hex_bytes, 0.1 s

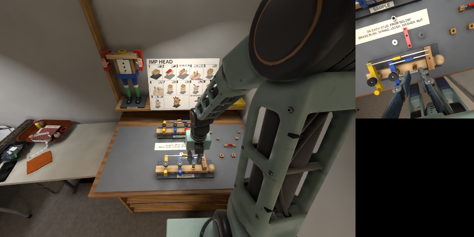R 80 591 342, 0 100 -1, 100 0 3, 26. Base. Camera 1587, 0 68 73, 100 0 0

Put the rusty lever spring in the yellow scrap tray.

80B800865800800800D00800800800
